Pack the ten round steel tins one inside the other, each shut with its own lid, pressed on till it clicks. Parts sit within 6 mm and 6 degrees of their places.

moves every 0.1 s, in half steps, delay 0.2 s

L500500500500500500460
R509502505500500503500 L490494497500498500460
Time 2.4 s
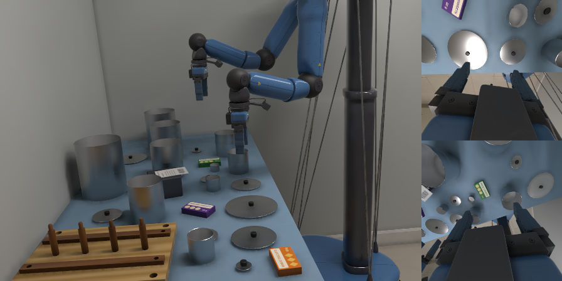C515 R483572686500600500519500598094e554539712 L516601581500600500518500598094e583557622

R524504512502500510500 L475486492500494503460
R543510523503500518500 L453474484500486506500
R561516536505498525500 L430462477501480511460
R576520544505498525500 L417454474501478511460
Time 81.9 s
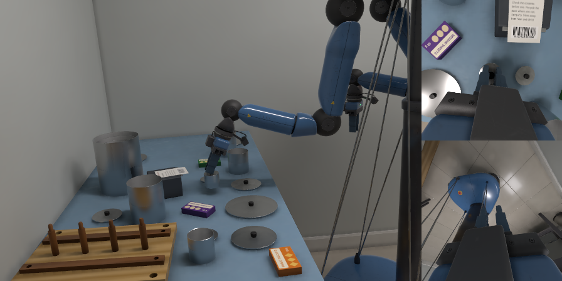C515 R646622686500600500558500582021e711569639 L485621585458591496490500600016e587584585

L489474399
L489472399500502500500
L489474399498502499500
L489476399
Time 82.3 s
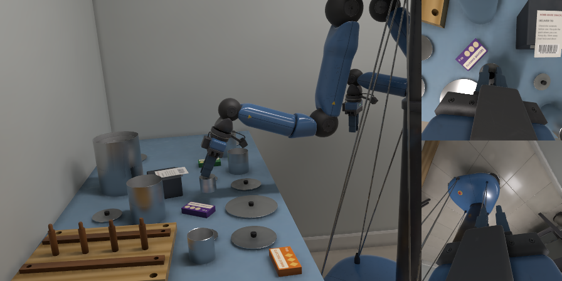C515 R646622686500600500558500582021e711569639 L482616566458591497492500600016e582583580

L489478399500502500500
L490480397
L493482397
L496484397
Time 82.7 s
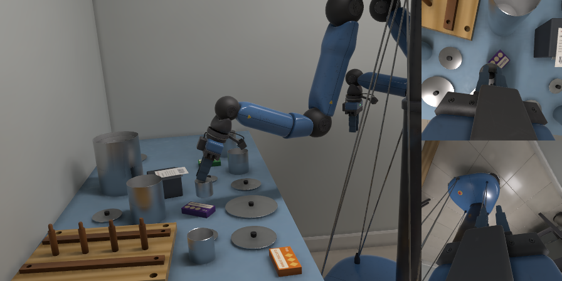C515 R646622686500600500558500582021e711569639 L479611540458591498495499600016e574580572

L499486397
L499490397
L499492397
L500492395
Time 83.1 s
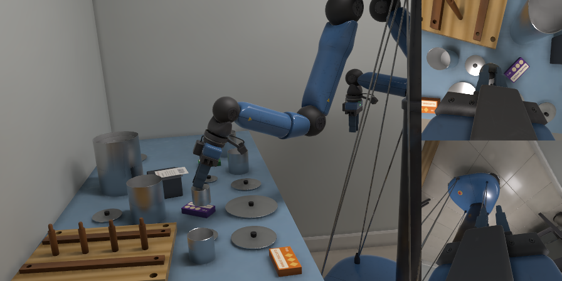C515 R646622686500600500558500582021e711569639 L479608520458591498494499600016e568575561

L500494398
L499496405
L500500426
L502504449
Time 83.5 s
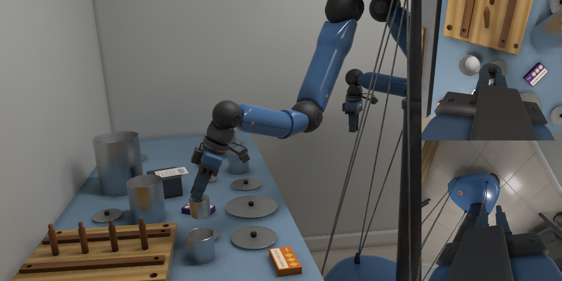C515 R646622686500600500558500582021e711569639 L478607497458591498494499600016e562567548

L501502474
hold
hold
hold
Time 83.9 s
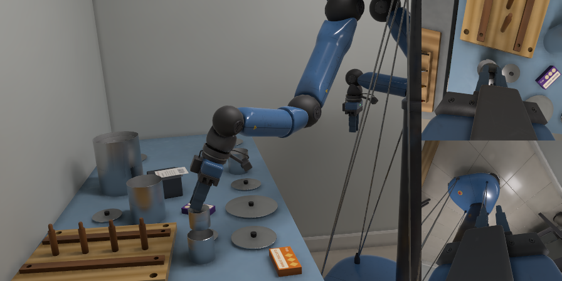C515 R646622686500600500558500582021e711569639 L478608487458591498494500600016e560564544

hold
L500500500
L500500497
L499500492
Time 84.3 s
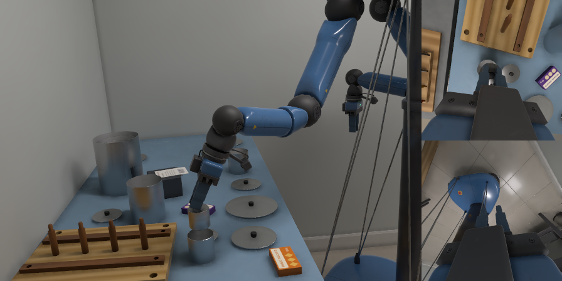C515 R646622686500600500558500582021e711569639 L478608488458591498494500600016e560564544

L501506490
L500518494
L501526498
L500524500
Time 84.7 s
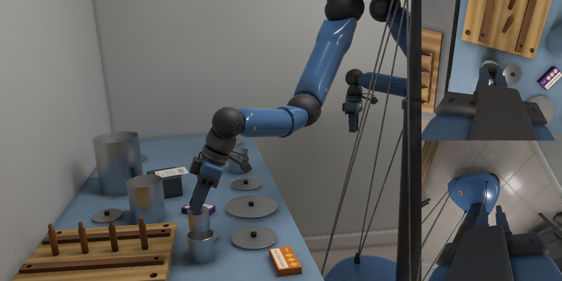C515 R646622686500600500558500582021e711569639 L478611486458591498494500600015e560563543

L500526500
L500530500
L502538501
L502548501
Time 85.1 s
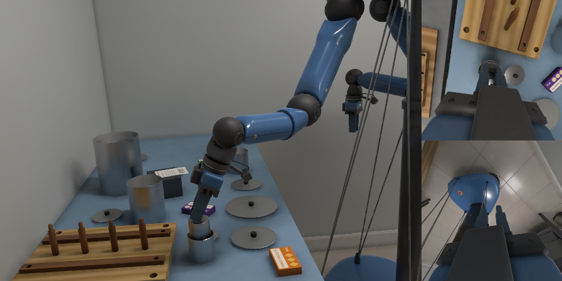C515 R646622686500600500558500582021e711569639 L478616486458591498494500600015e560563543

L500548500
L500536500
L500524500
L500516500
